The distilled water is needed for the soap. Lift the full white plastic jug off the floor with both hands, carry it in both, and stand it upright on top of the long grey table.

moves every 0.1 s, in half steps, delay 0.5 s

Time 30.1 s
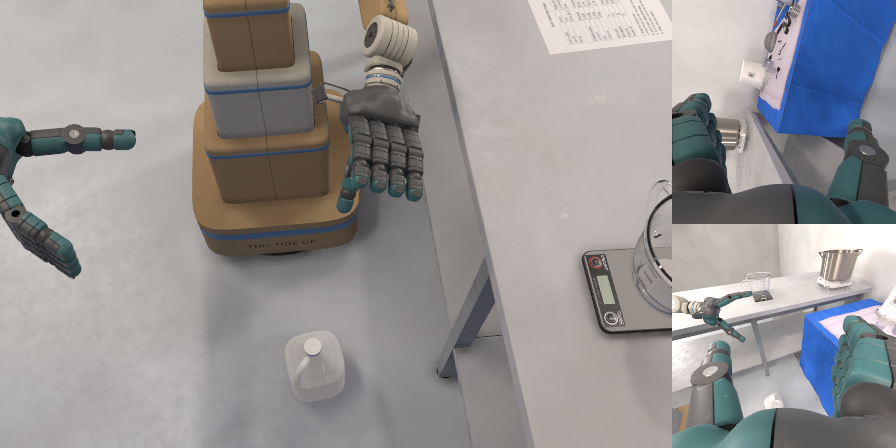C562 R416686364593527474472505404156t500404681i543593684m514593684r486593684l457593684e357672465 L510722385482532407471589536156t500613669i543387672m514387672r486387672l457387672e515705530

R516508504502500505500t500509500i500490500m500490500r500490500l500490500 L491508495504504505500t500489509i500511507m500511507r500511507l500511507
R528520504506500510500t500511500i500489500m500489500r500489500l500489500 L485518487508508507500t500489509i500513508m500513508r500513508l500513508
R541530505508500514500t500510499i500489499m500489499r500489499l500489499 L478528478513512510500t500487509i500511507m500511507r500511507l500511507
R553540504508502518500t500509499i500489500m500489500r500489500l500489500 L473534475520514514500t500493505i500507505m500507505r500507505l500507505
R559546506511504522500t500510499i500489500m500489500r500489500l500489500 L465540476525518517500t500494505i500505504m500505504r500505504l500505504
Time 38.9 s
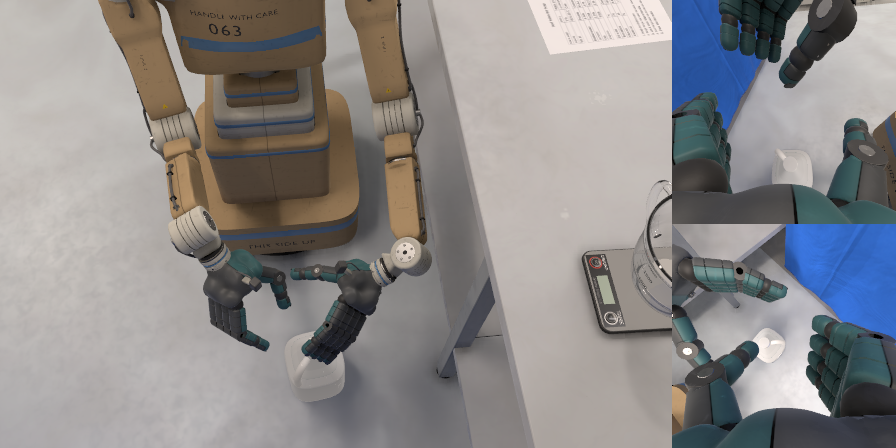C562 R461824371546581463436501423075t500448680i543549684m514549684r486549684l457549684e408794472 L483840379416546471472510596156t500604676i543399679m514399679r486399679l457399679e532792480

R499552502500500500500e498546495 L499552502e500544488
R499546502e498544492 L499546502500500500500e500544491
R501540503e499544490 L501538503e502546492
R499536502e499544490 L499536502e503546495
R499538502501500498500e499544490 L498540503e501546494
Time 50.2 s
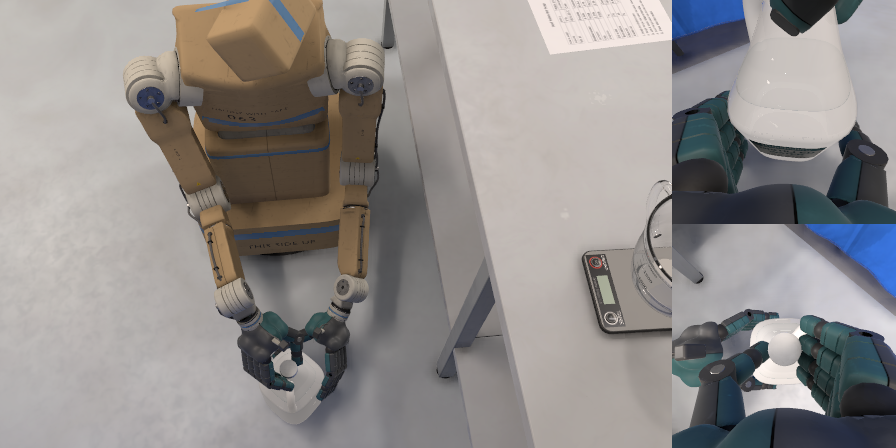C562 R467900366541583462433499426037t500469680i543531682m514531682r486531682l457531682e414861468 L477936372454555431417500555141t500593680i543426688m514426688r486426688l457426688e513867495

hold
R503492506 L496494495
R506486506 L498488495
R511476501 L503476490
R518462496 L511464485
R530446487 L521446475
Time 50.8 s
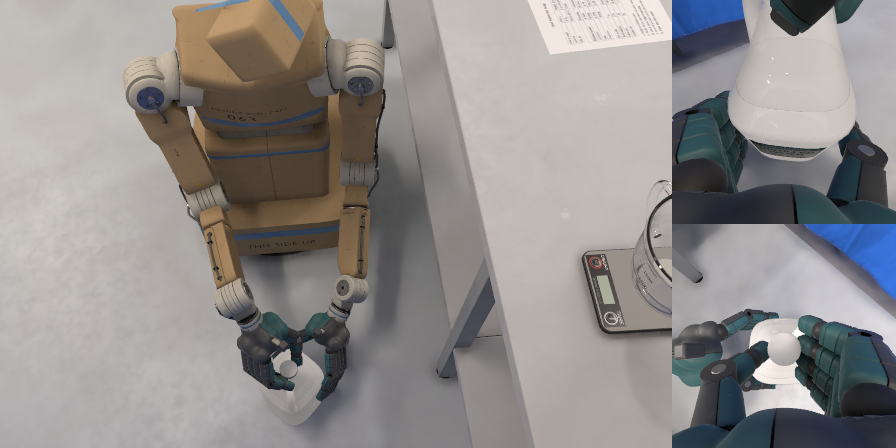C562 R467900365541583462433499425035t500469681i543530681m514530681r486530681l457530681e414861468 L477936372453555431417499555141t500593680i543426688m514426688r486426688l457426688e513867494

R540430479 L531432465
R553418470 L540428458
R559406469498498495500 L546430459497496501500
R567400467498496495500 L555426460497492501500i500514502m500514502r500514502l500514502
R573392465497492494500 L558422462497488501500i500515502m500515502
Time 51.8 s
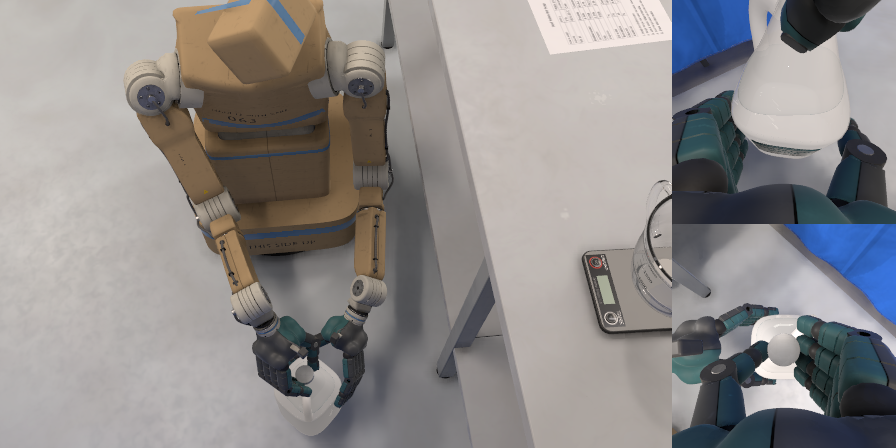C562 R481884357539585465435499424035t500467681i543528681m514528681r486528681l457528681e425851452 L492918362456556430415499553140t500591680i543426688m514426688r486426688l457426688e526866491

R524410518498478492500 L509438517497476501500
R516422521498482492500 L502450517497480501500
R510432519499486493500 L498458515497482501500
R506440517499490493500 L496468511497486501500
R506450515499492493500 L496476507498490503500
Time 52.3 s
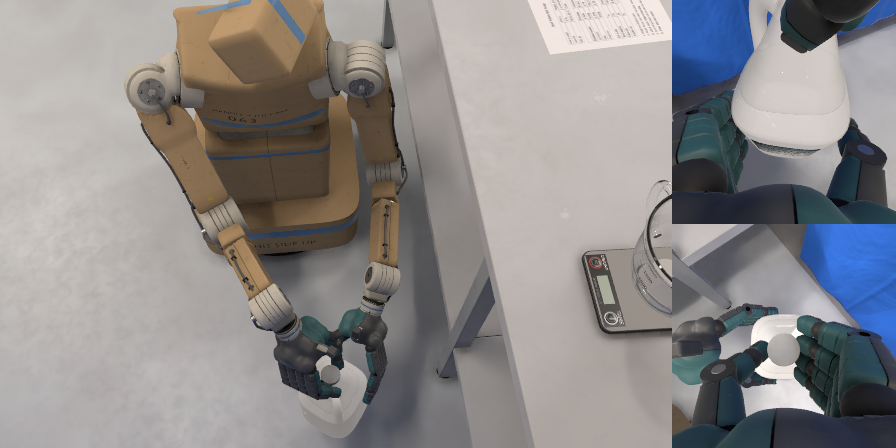C562 R495865353545585472449499414035t500467681i543528681m514528681r486528681l457528681e430840439 L505899361469556423407500538139t500591680i543426688m514426688r486426688l457426688e530866496

R506456510
hold
hold
hold
R504460505 L498486495
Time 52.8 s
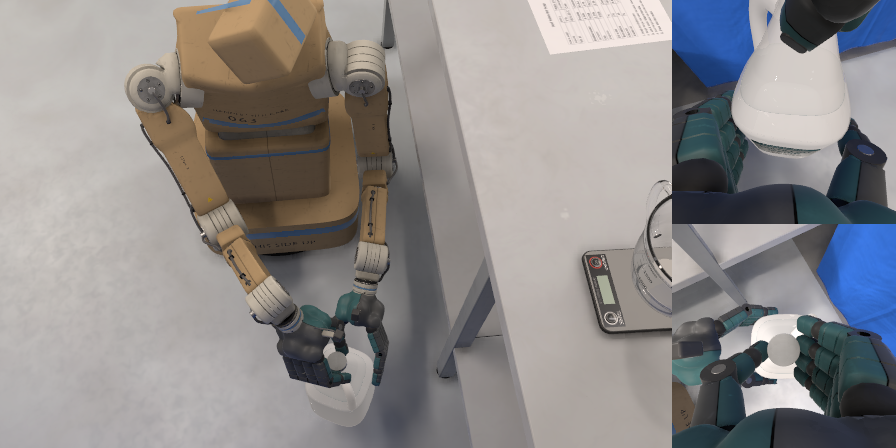C562 R497856358550584478462499408035t500467681i543528681m514528681r486528681l457528681e430838437 L505890367480556419403500524139t500591680i543426688m514426688r486427688l457427688e524867502

R504452505e493480484 L498478495e497492489
R504440505e493466487 L498466495497496501500e495482488
R504428505e493452489 L499454493e495470488
R504422505e492444491 L498450495e495460488
R506418506498500495500e492438491 L498446495e495456488
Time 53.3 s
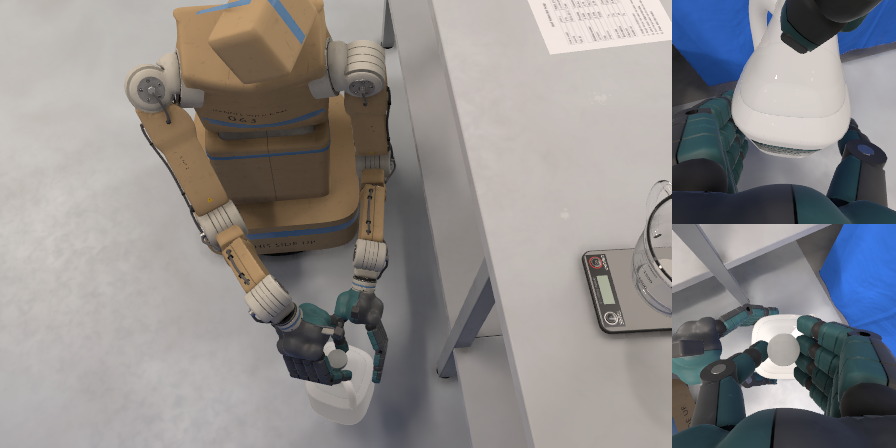C562 R497856358550584479462499407035t500467681i543528681m514528681r486528681l457528681e430838437 L505889367480556419403500524139t500591680i543426688m514426688r486426688l457426688e524867502

R506412506e492434491 L498440495e497454489
R506410506e493432489 L498438495497498501500e497454489
R504414505499500493500e490434490 L498442496e497454489
R503420506e491436492 L498448496e494456490
R506422506e492436493 L498450496e494454490
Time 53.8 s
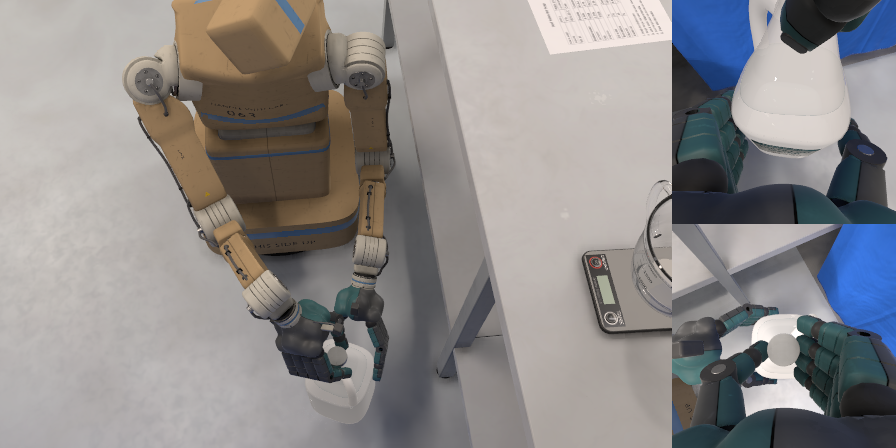C562 R497846358550584478462498407035t500467681i543528681m514528681r486528681l457528681e429828437 L505880366481555419403501523139t500591680i543426688m514426688r486426688l457426688e523859502

R506420506e492434493 L498448496e494454490
R505422507e492436493 L498450496e494454490
R505422507e492434493 L498448496e494454490
R506420506e493432492 L498448496e497454489
R506420506e493432492 L498448496e497454489
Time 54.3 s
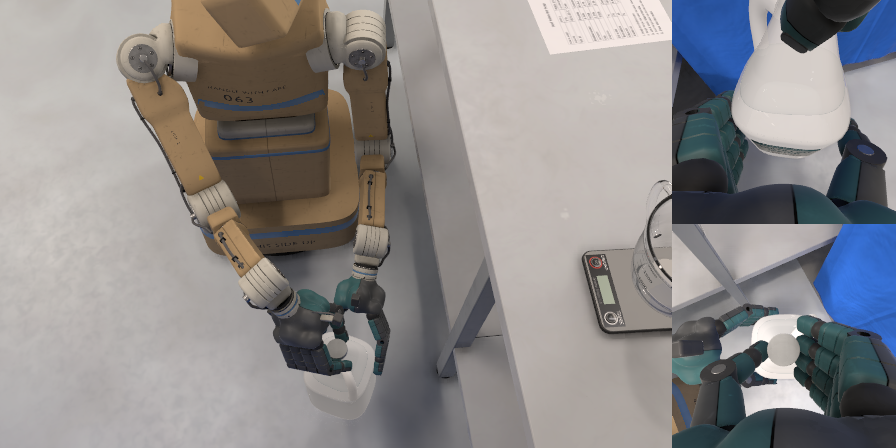C562 R497834358550584478462498407035t500467681i543528681m514528681r486528681l457528681e428813438 L505868366481555419403501524139t500591680i543426688m514426688r486427688l457427688e522847502

R503424506e493434492 L498452496e495454488
R504424505e493434492 L498450496e495454488
R506422506e493432492 L498448496e497454489
R505420507e495432493 L498446496e498452487
R505424507e495432493 L498452496e497452489
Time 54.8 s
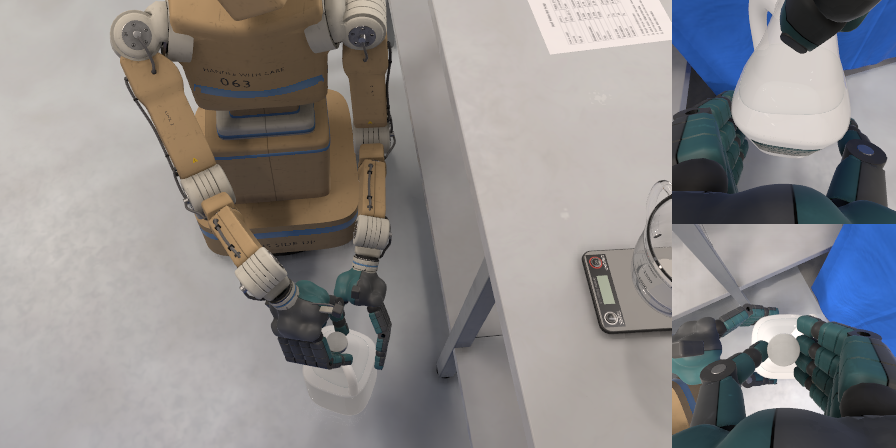C562 R497821358550584478462498407035t500467681i543528681m514528681r486528681l457528681e427798439 L505855366481555419403501524139t500591680i543426688m514426688r486426688l457426688e521835502

R506424506e495430493 L498450496e497452489
R505424507e496430491 L498450496e498452487
R505420507e496428491 L497446498e498452487
R505422507e496428491 L497448498e498452487
R505422507e496428491 L498450496e498452487
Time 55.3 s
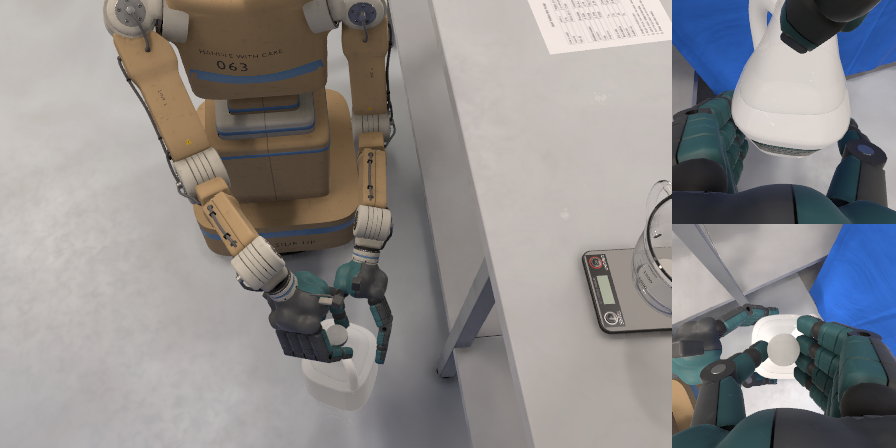C562 R497811358550584478462498407035t500467681i543528681m514528681r486528681l457528681e426784441 L505845366481555419403501524139t500591680i543426688m514426688r486427688l457426688e520823503

R505422507e496428491 L498450496499498502500e499452486
R506420506e497426489 L498448496e499452486
R505422507e497426489 L498448499e498452487
R503426506501500494500e496426491 L497454498e496450486
R503434506e496428491 L497462498e496450486
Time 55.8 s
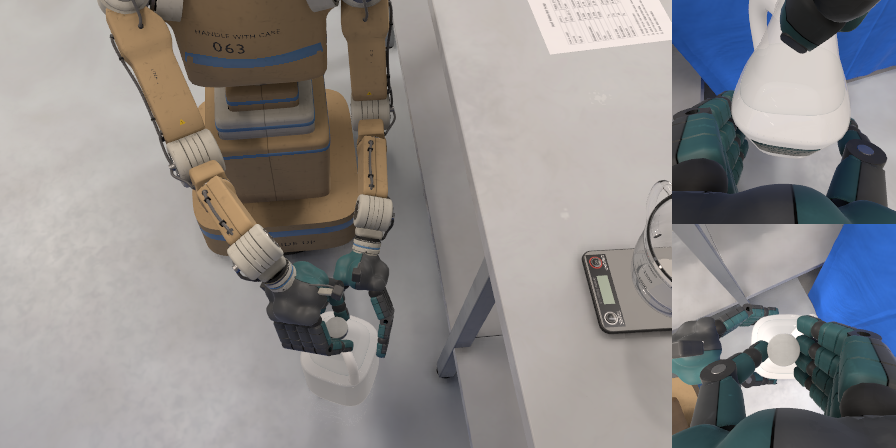C562 R497801358550584478462498407035t500467681i543528681m514528681r486528681l457528681e426770442 L505835366481555419403501524139t500591680i543426688m514426688r486426688l457426688e519810503

R504444505e497444489 L498472496499496502500e499464486
Re499464490 L499482497e500480484
R505462507
hold
hold
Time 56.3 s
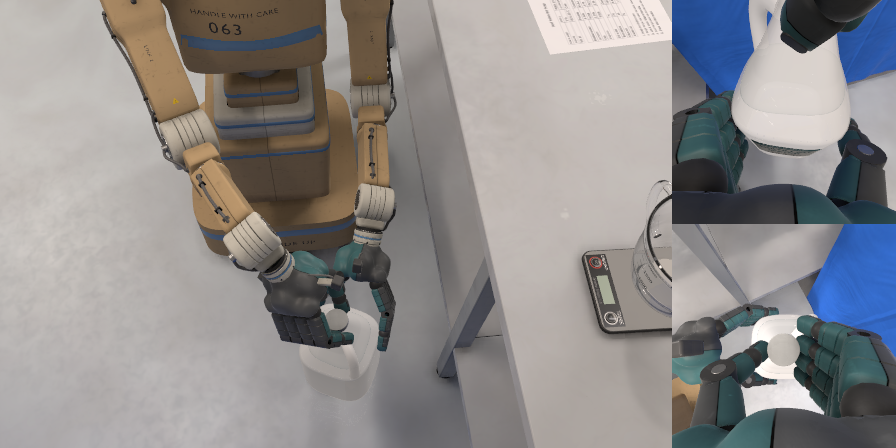C562 R497791358550584479462499407035t500467681i543528681m514528681r486528681l457528681e425755444 L505824367480555419403501524139t500591680i543426688m514426688r486426688l457426688e519798504

hold
hold
R504456505 L498484496
R504450505e499468486 L498478495e503488483
R504440505e498456487 L498466495e501476482
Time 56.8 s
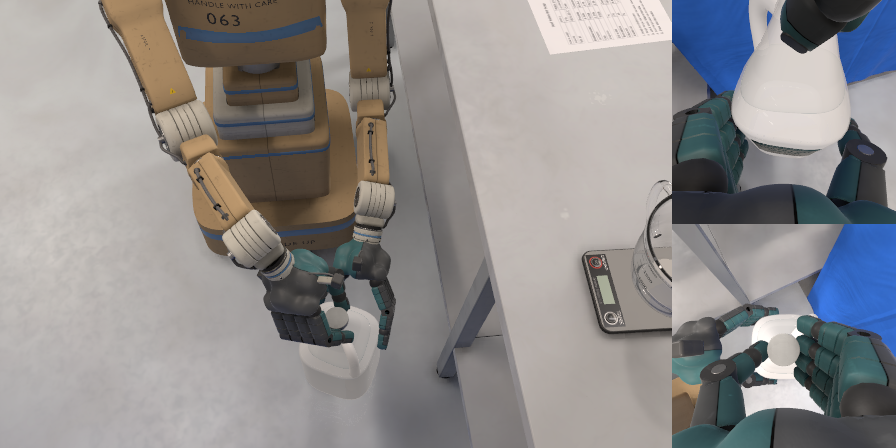C562 R497790358550584479462499407035t500467681i543528681m514528681r486528681l457528681e425753444 L505824367481556419403500523139t500591680i543426688m514426688r486427688l457427688e518796504

R505428507e498444487 L498456495e501466482
R505420507e498434487 L498448496e501456482
R503416506e498426487 L498444496e501452482
R503410506e498422487 L498438495e501450482
R503406506498498495500e498422487 L498434495e502450480
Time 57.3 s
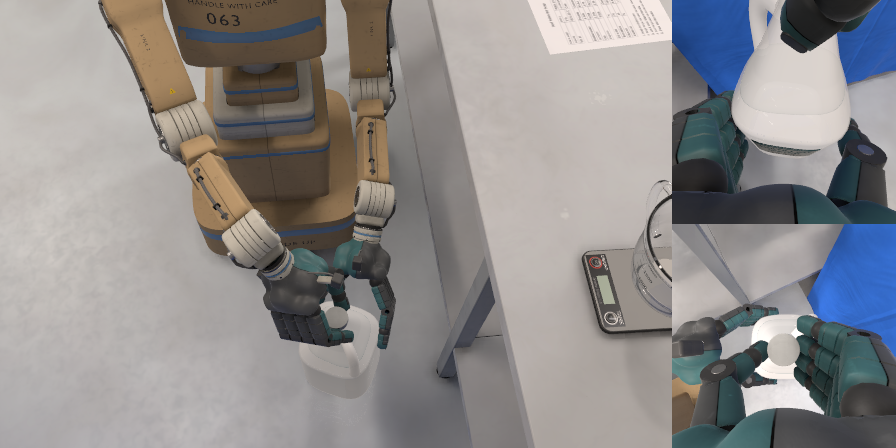C562 R497789358550584479462499407035t500467681i543528681m514528681r486528681l457528681e425751444 L505822367481556419403500523139t500591680i543426688m514426688r486427688l457427688e518794504

R505412507e500424488 L498440496e501452482
R503420506e499426490 L498446496e500452484
R503422506e499426490 L498448496e500450484
R502422508e499426490 L498450496e500450484
R504420509e499426490 L498448496e501450482
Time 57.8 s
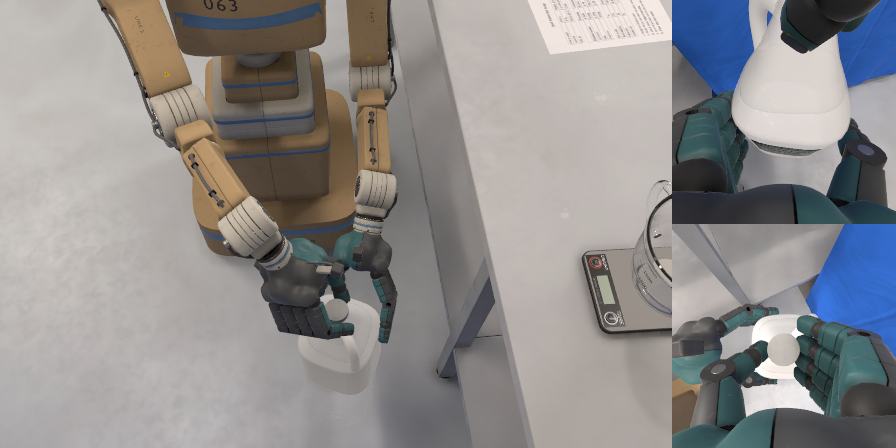C562 R497776358550584479462499407035t500467681i543528681m514528681r486528681l457528681e425737444 L505810366481555419403501523139t500591680i543426688m514426688r486427688l457427688e518783504

R504418509e499426490 L498446496e503450483
R504420509e500426488 L498446496e503450483
R502418508e500424488 L498446496e501450482
R502420508e500424488 L498448496e501450482
R502422508e500424488 L496448495e502450480
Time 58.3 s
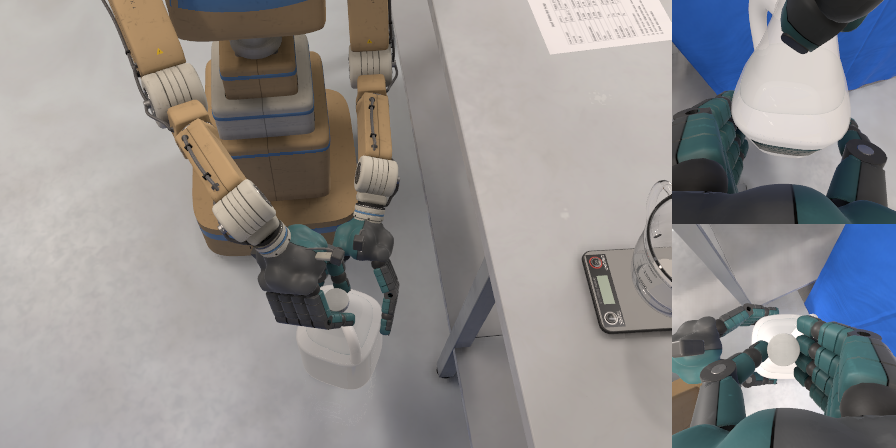C562 R497765358550584479463499407035t500467682i543528681m514528681r486528681l457528681e425724445 L505799366481555419403501523139t500591680i543426688m514426688r486427688l457427688e518771504

R502420508e500424488 L496448495e502450480
R504422509e500424488 L498448496e504450481
R504420509e500422488 L498446496e504450481
R503418511e500422488 L498446496e504450481
R501418510e501420487 L498444496e503448479
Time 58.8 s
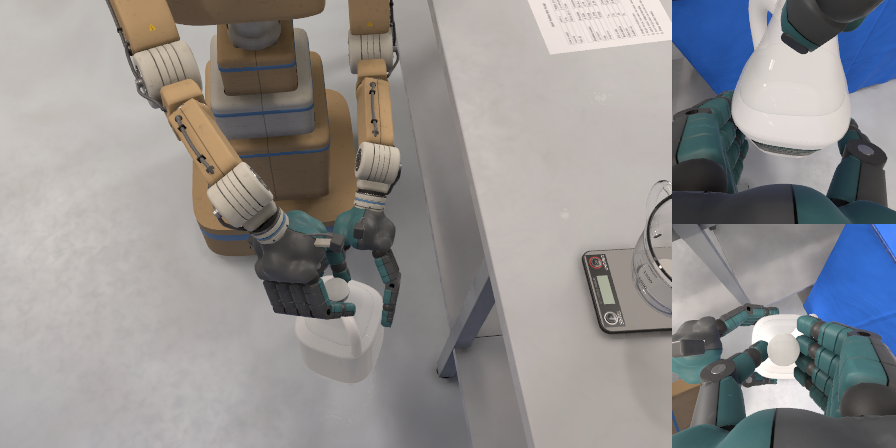C562 R497754358550584479463499407035t500467682i543528681m514528681r486528681l457528681e425710446 L506787367481555419403501523139t500591680i543426688m514426688r486427688l457427688e517759504

R501416510e501418487 L498444496499498502500e503448479
R501420510501500494500e501420487 L498448496e503448479
R502420508e501420487 L496448495e503448479
R504420509e501420487 L498446496e503450479
R503418511e502422488 L498446496e503450479
